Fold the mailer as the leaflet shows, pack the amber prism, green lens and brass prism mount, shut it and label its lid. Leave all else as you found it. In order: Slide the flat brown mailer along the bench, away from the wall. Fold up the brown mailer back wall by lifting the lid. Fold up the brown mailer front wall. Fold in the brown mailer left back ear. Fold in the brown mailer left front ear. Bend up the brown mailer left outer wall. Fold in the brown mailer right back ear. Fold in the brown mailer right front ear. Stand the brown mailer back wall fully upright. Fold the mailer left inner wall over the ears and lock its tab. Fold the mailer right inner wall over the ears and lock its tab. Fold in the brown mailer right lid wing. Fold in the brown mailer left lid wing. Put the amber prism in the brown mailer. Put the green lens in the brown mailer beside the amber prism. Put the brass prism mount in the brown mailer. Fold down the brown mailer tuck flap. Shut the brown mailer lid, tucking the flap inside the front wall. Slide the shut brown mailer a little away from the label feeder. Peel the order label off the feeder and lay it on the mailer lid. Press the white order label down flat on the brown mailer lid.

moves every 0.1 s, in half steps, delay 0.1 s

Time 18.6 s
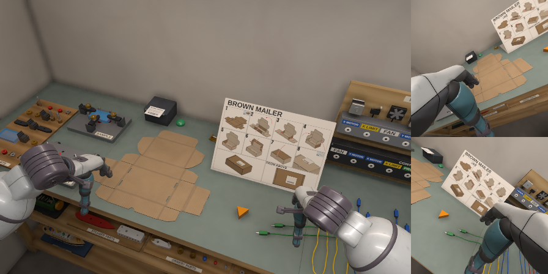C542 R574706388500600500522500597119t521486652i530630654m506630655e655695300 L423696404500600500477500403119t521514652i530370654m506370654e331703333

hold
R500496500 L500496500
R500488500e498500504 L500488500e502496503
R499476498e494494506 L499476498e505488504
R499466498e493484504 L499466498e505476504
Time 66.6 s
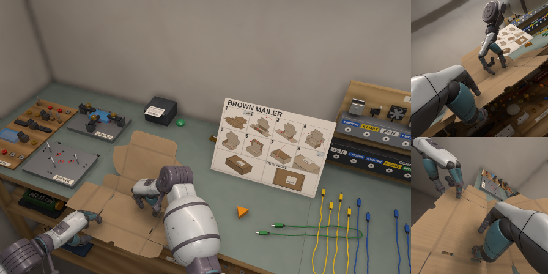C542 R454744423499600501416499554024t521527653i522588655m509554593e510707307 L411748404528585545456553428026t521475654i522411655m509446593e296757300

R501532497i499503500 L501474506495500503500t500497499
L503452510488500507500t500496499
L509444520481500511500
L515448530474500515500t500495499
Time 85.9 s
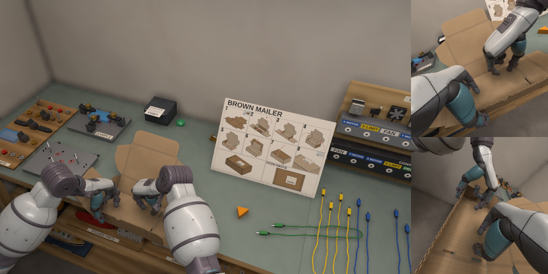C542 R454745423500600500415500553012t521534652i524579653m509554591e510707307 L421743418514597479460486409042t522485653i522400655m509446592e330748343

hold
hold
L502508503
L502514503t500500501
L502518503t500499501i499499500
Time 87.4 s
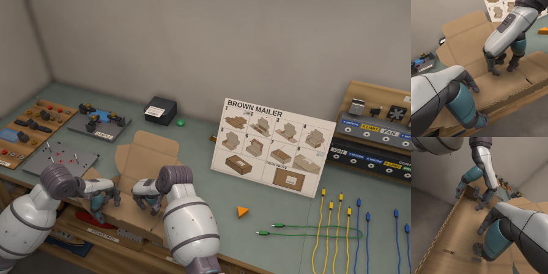C542 R454744423500600500415500553013t521534652i523580653m509554591e510707307 L422744419515597482460489409043t521486653i521400654m509446593e329749342

R510472494498506504500
R529460481498516508500m500500502
R543466466496526514500t500498500i499502500 Li499494501
R541482467495524512500 L500520500t500496500i499493501
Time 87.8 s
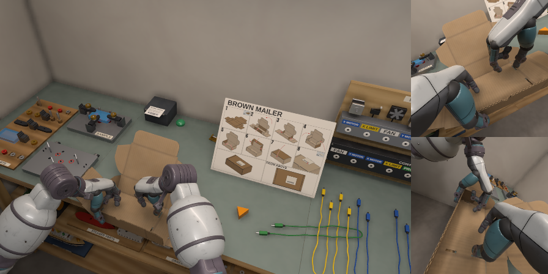C542 R459737418494600498422497562022t521529653i523588655m509554593e515707301 L422744419515597482460489409043t522486653i522401654m509446593e329749342

R523494484497514506500
Lt500497500
Li499493500
hold
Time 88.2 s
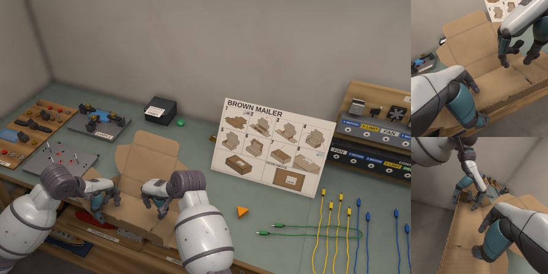C542 R461736416492600498426495567024t521528653i522589655m509554593e517707298 L422744419515597482460489409042t522486653i522400655m509446593e329749342

hold
R512498493499506503500 Li499492500
R523494484500514507500 Li499492500
R540488473498522513500 Li499491500
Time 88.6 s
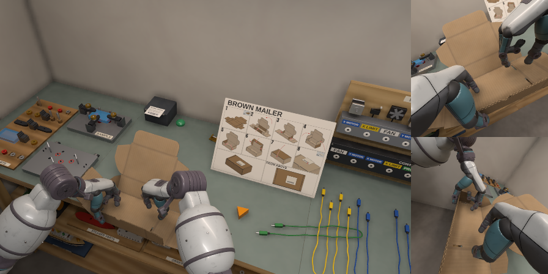C542 R464735414489599498429494570024t521528653i522589655m509554593e519707294 L422744419515597482460489409042t521486653i522400654m509446593e329749342

R550486467496530514500
R554488474495534515500 Li498491500
R548496484494534517500 Lt501498500i499490500
R542502497494532517500
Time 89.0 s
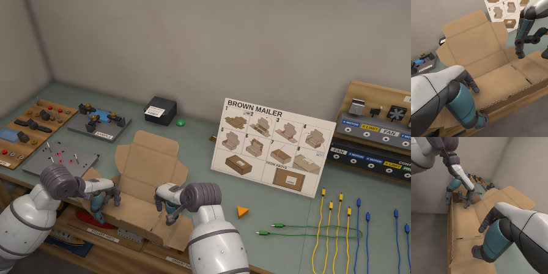C542 R473731408478598499448489585024t521528653i522589655m509554593e524708282 L422744419515597482460489409042t521485653i521400654m509446593e329749342

R539506503493532516500 Lt502498500
R537506509492534514500
R538508510492534514500 Lt502498500i498490500
R537506513493534516500 Li498489500
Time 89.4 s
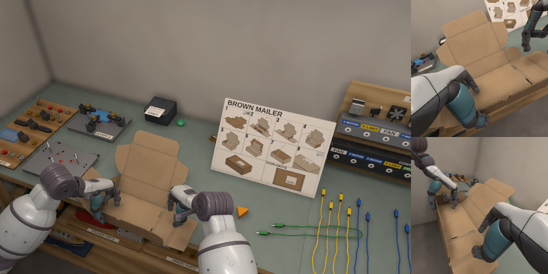C542 R481732409467594501472490595024t521527653i522589655m509554593e526710277 L422744419515597482460489409042t522485653i522400654m509446593e329749342

R536510511493534516500 Lt502498500
R535510512495534515500
R534510520494532513500 Lt502498500
R538518543495524507500 Li498488500
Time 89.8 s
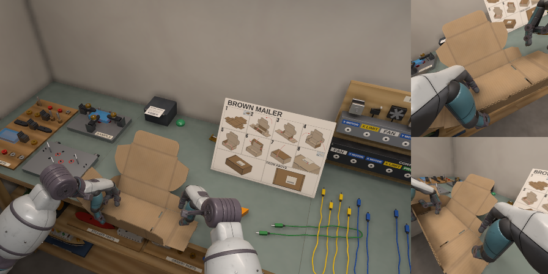C542 R488733411457590505497493600024t521527653i522589655m509554593e526711273 L422744419515597482460489409042t523485653i521399654m509446593e329749342

R536524567498516504500e485500543
R504532571 Lt502499500
R472534560500504500500 Lt501499501
R467524535 Li499488500
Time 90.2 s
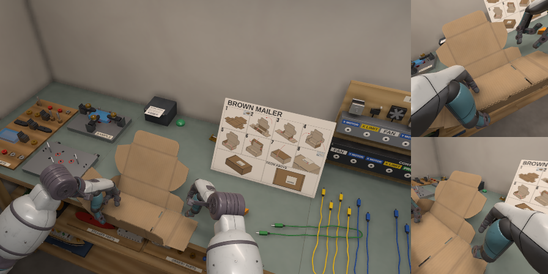C542 R489738424455589507504494600024t521527653i522589655m509554593e521713283 L422744419515597482460489409043t524486653i521400655m509446593e329749342

R483510510 L499520503
R489504476502498499500 Li499487500
R479506452503494498500 L502518503
R471502450508486493500
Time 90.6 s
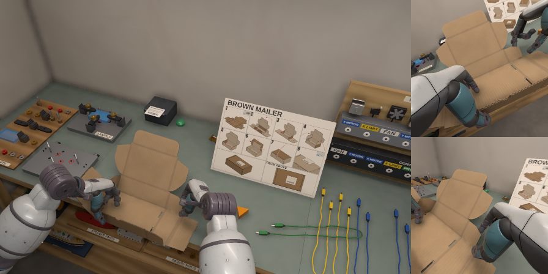C542 R485739420456590508503493600024t521527653i522590655m509554593e521714279 L422744419515597482460489409043t524486654i521399655m509446593e329749342

R466496462511478487500i500499500
R468492477512472484500 Lt500499499
R470496485512470484500 Lt500500499
R473500493512470484500
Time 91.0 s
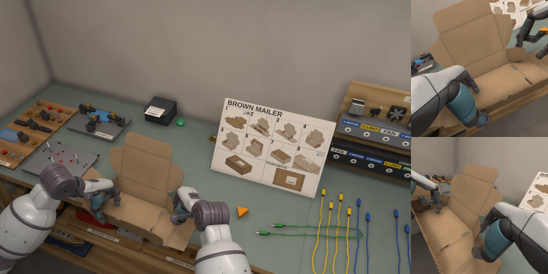C542 R479737413465593509484484597024t521527653i522589655m509554593e523714274 L422744419515597482460489409043t524485653i521399655m509446593e329749342

R476502498512470484500i500498500
R474502503509470483500
R476504507509470483500 Li499487499
R474506510508468486500
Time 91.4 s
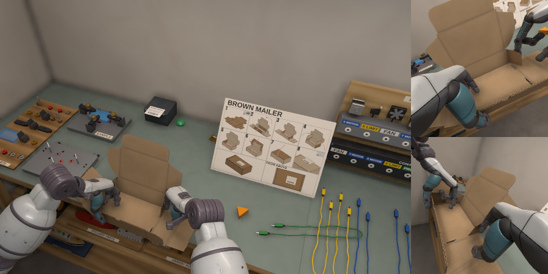C542 R474737413475596511461480590023t521527653i522588655m509554593e523713277 L422744419515597482460489409043t524486653i521399655m509446593e329749342

R474508515508466486500
R474506519505466485500i500501500 Li498487499
R475510521505468485500 Lt499500500
R474512531503470485500
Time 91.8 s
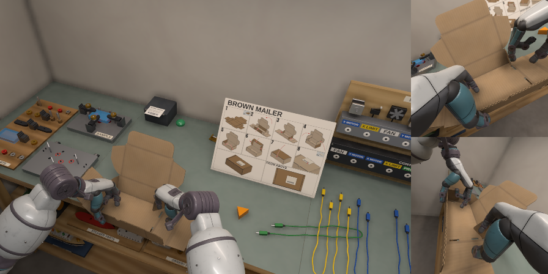C542 R469738416483598511439480576023t521527653i522588655m509554593e521712285 L422744419515597482460489409044t524486653i521398655m509446593e329749342

R473518538499472482500 Li499488499
R476520543496482484500i500501500
R484522541494494490500 Li499489499
R493516527 Li499490500
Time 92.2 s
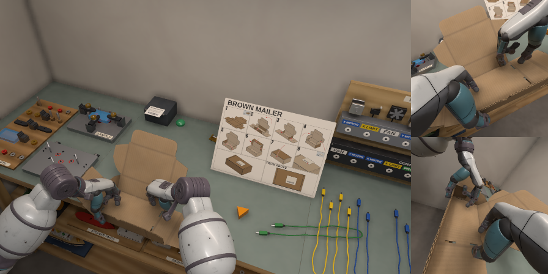C542 R464741423492599508427489567023t521527653i522587655m509554593e516709297 L422744419515597482460489409045t524486653i521397654m509446593e329749342

Ri499502500 Lt500499501
hold
Li499491500
hold
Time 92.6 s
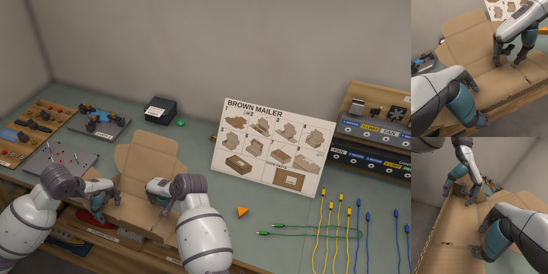C542 R464742424492599507427489568024t521527653i522589655m509554593e515709298 L422744419515597482460489409045t523486654i521396654m509446593e329749342

Li500492500
hold
R502506508 Li500493500
R502508508 Lt501499499
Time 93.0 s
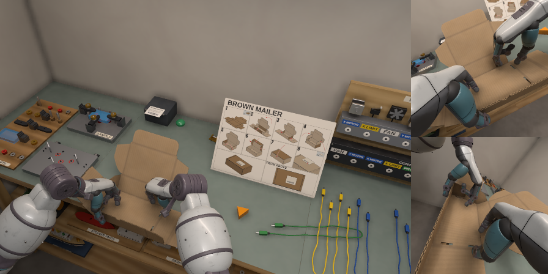C542 R464742424492599507427489568024t521527653i522589655m509554593e515709299 L422744419515597482460489409045t524486654i521397655m509446593e329749342

hold
hold
Lt500499500i499493500
R502502499 Li499494500
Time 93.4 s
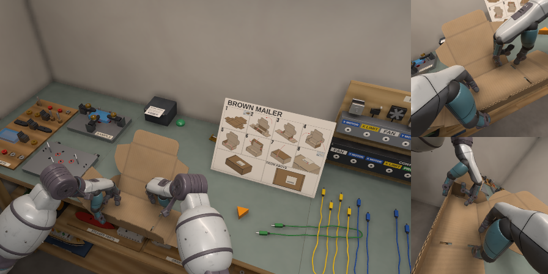C542 R464742425492599507427489568024t521527653i522589655m509554593e515709299 L422744419515597482461489409044t525486653i521397655m509446593e329749342

R514496471506492506500e521500465 Lt499499500
R529490437511484512500i500501500
R548486419515490519500
R560482420515502522500i500500501
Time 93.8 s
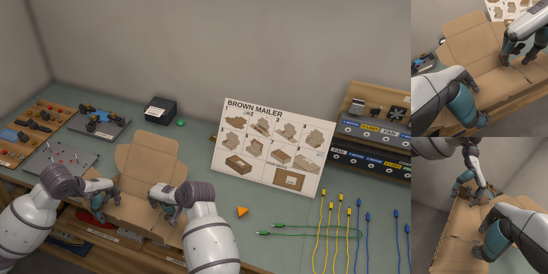C542 R469740414484598514424479562024t521527653i522590655m509554593e521711286 L422744419515597482460489409043t524486653i521398654m509446593e329748342

R565478424512510516500i500499500
R560476424506510510500 Li500494500
R541482419503506505500
R518492414 L501520502i500495500
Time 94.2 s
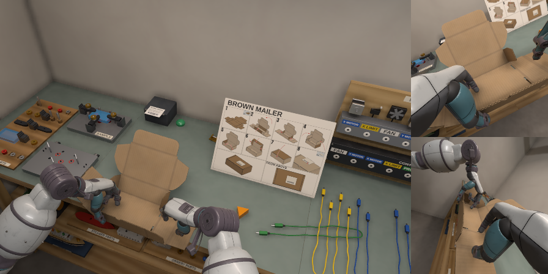C542 R480735397478595522430469565024t521527653i522589655m509554593e529710263 L422744419515597482460489409043t524485653i521398654m509446593e329748342

R496504412 Lt500500501
R480514421498500501500e521482419
R466532448 Li500495501
R459542480 Lt500499500i499495501
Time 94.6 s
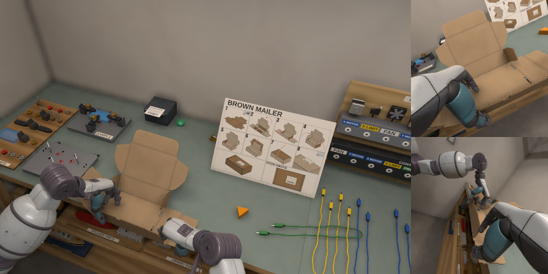C542 R476737381478595522430469565024t521527653i522589655m509554593e533708247 L422744419515597482461489409045t524487654i521397654m509446593e329749342

R468534500 Li499496501
R489514509
R509500527
R517498550 L500520500t500499499
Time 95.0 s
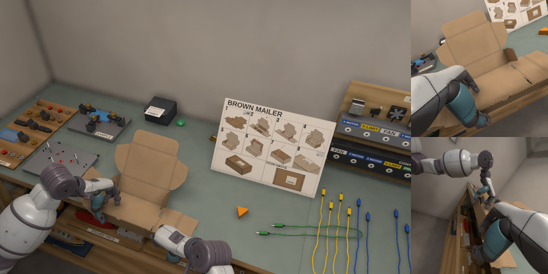C542 R473741382478595521430469565024t521527653i522589655m509554593e531710248 L422744419515597482460490409044t524486654i521398655m509446593e329749342

R514500568498492501500
R503506577500482500500
R485508575498476497500 Lt498500500i500496499
R465506568494478494500
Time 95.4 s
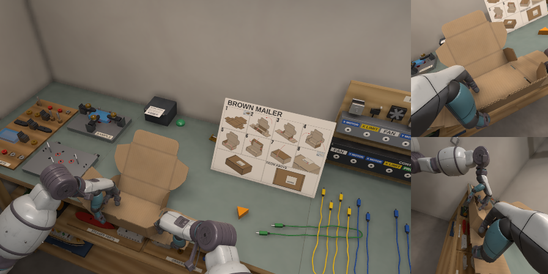C542 R473741396475595518424469557024t521527653i522588655m509554593e526713266 L422744419515597482460489409043t524485653i521398655m509446593e329748342

R449504552491486489500
R437506534490494483500 Lt499500500
R436504513489500481500
R442504499490502483500i499501500 L500518500t499500500
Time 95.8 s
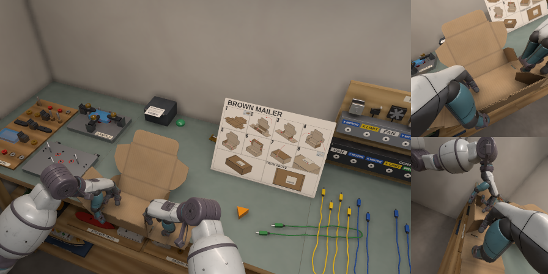C542 R462742403484598510417481553024t521527653i522588655m509554593e522713281 L422744419515597482460489409044t522486653i521398654m509446593e329749342

R455504489493500488500
R462504485495500491500
R478504490 Li500496501
Lt499499500
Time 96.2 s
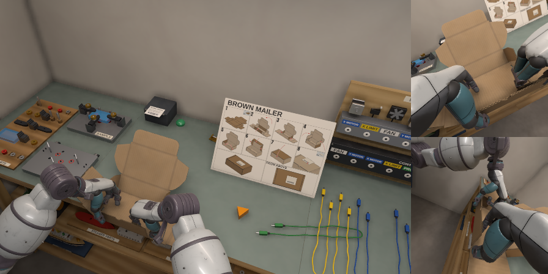C542 R454742400491599506417489554024t521527653i522588655m509554593e521712284 L422744419515597482460489409045t522487653i521398654m509446593e329749342

Ri499501500
R504502502 Lt499498501
R532496507505502509500e511496480 Lt499497501
R566490511514506520500i500501500 Li499496500
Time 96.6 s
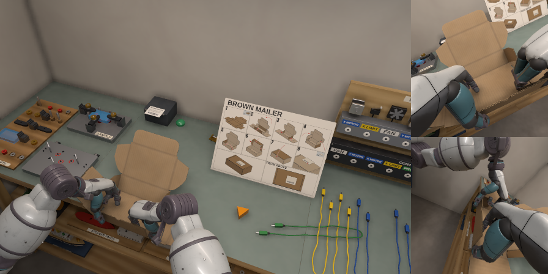C542 R456742401489599507417487555024t521527653i522589655m509554593e522712282 L421744419515597482461490409044t521487654i522398655m509446593e329749342

R583488503517514525500 Lt499497500
R581490493517520525500i500499500
R581482477517522522500
R582476467518524520500 Lt500499499
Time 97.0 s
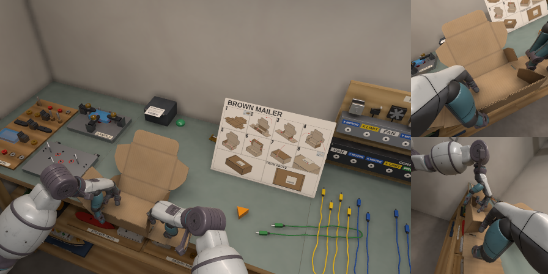C542 R472738399474594522429467561024t521527653i522589655m509554593e526714266 L422744419515597482460489409042t520485654i521399655m509446593e329748342

R557482474511518512500
R525496491
R504502502501500502500 Lt501500500
L499520503i500497501
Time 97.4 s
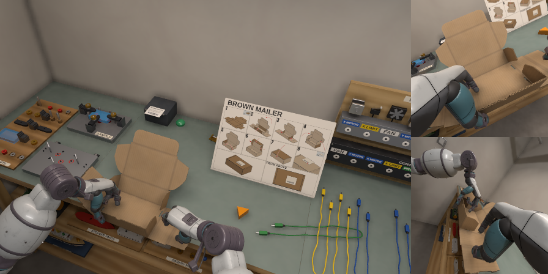C542 R479735396471591529435459565024t521527653i522589655m509554593e527714257 L422744419515597482460489409043t521485653i521398654m509446593e329748342

R500504504500500500500 Li500497501
R502502503498502501500t500498501i500502500
R505502513492508509500t500495501i499505500 Li499496500
R508500523482514517500t500492500i499508500
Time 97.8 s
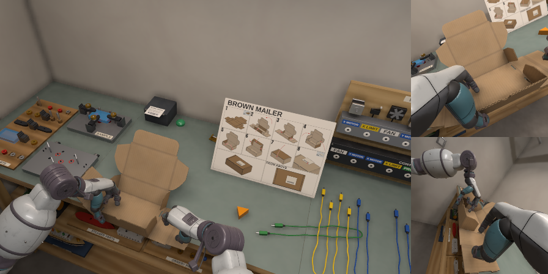C542 R479735397469591527438459567027t521525653i522591655m509554593e527714258 L422744419515597482460490409043t521485653i521399655m509446593e329748342

R510500529478516522500t500490500i499510500
R512500530477518525500t500488500i500511500e499494526
R512500530477520525500t500488500i500511500
R511498528476520523500t500488500i500511500
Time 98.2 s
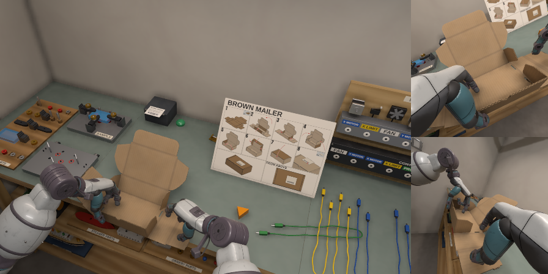C542 R481734402455588516457463582049t521510654i521606655m509554593e527713263 L422744419515597482460490409043t521485653i521399655m509446593e329748342

R509500527478518522500t500489500i500511500
R511502528479518524500t500489500i500511500
R511502528477520525500t500489500i500511500
R511500528476520523500t500489500i500509500
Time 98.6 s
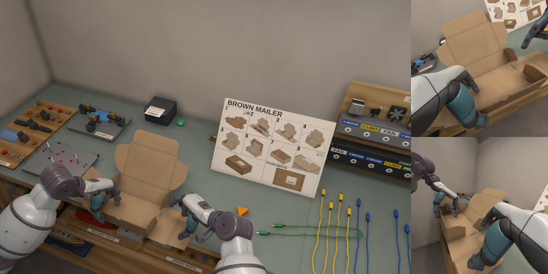C542 R483734407443582510472470591069t521498654i521619655m509554593e525713268 L422744419515597482460490409043t521485653i521399655m509446593e329748342

R511502528478518522500t501489498i501510498 Lt501500500
R511502528478518522500t501492498i501507498
R511502528479520524500 Lt502500500
R510500526479520524500
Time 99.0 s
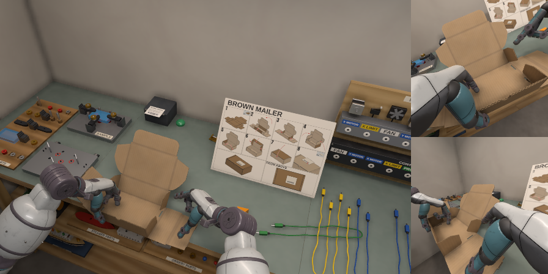C542 R484733412431572505489483598084t522487652i522627654m509554593e524713273 L422744419515597482460490409043t522486653i521399655m509446593e329748342

R509502525476518523500
R510502526476518523500 Lt501499500i499496499
R511504528478520522500
R510504526479520524500e501494513 Lt501499501
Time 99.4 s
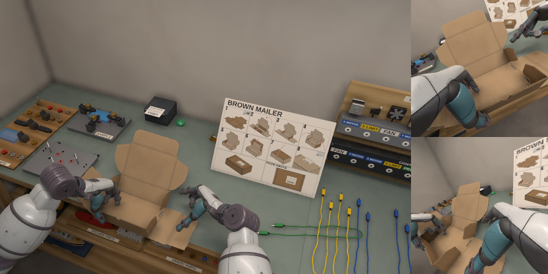C542 R486732417420560504504499600084t522486652i522628653m509554593e523713276 L422744419515597482460489409044t523486653i521398654m509446593e329748342

R509502525479518524500e501494513
R508502523478518522500 Lt501499501i499496501
R507502517485512513500 Lt501499500
hold
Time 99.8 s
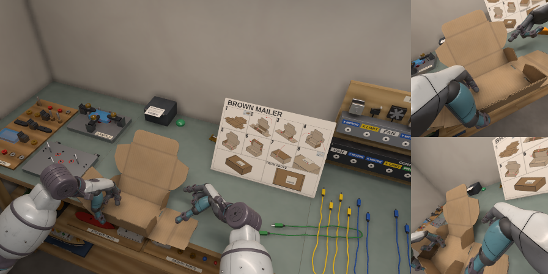C542 R487732421413548506515515598085t522486652i522628653m509554593e523712279 L422744419515597482460489409044t524486654i521398654m509446593e329748342

hold
R499504503500500500500 Lt501499500i499496501
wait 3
Lt501499499
hold
hold
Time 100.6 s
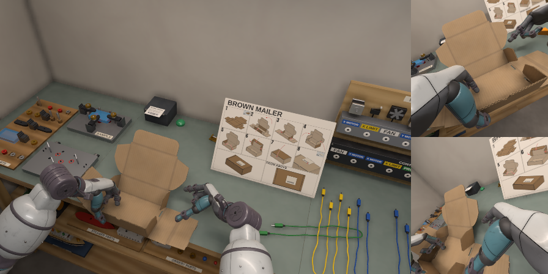C542 R487732421412548506515515598085t522486652i522628653m509554593e523712279 L422744419515597482460490409043t525485653i521399655m509446593e329748342

R499502503 Lt499500500i500496500
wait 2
Li499496499
Ri500502499
Rt500494498i501509496m499503508
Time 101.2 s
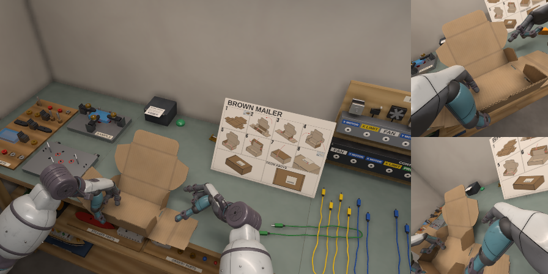C542 R487732421412548506515515598084t522486652i522628653m509554593e523712279 L422744419515597482460489409044t524486653i521398654m509446593e329749342

Rt496484492i504519490m497522533
Rt501475485i506527484m497567546
Rt502476482i506523482m498589529 Li499496501
Rt500485486i504515486m500576507 Lt499499501
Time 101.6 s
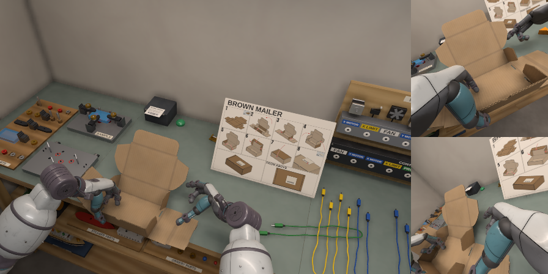C542 R487732421412548506515515598119t522463639i527652639m505613641e523712279 L422744419515597482460489409044t524486653i521398654m509446593e329748342

Rt500493491i502508491
Rm500520493
Rt500499499
Rt500503502i501497503m500502502 Lt500498500
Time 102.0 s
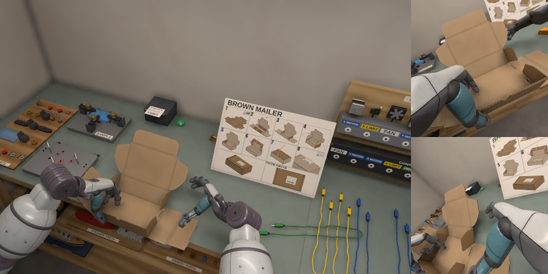C542 R487732421412548506515515598119t522456630i529660630m506658633e523712279 L422744419515597482460489409044t524486654i521398654m509446593e329748342

R496508505t500506505i501493507m500494507 Li500497501
R492512507t500509509i500490509m500489510
R491514508t500511510i500489510m500488510 Lt501499500
R492512509t500512509m500494505
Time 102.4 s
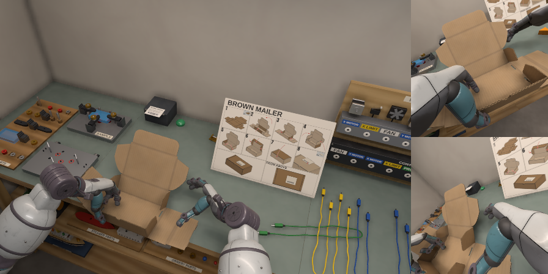C542 R486733422412548506515515598119t522465639i530650640m506649642e522713280 L422744419515597482460490409043t524486654i522399655m509446593e329748342

R492512509t500508505i500495504m500495504
R492510509t500502502i500498500m500499500 Lt500499499
R491510508t500500499i500494502m500496501
R485512511t500493496i500498502m500499501 Li499496499
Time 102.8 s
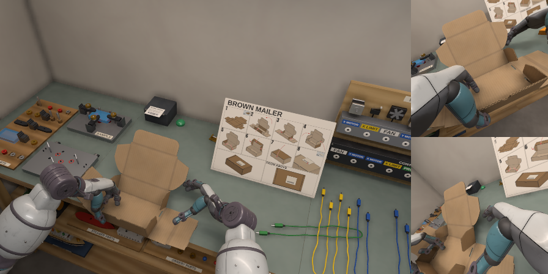C542 R483735423412548506515515598119t522472643i530643644m506643645e521714281 L422744419515597482460490409043t524486653i522399655m509446593e329748342

R470516517499500503500t500498498
R456518523500498504500t500502501 Lt499499500
R448520525501498506500t500511505i500495502m500497501
R453516522500500504500t499500500i500500499m500500499
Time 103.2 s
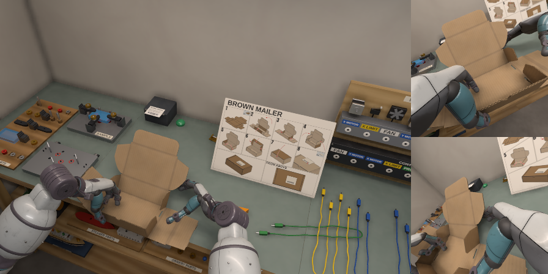C542 R475738427411545505513515598119t522473644i530642646m506643647e517717285 L422744419515597482460489409043t524486653i521398654m509446593e329748342

R473510513t499500500i500501499m500501499
R488502500t500498499
R488502479i500502500 Li499497501
R481502463497500499500e519498461
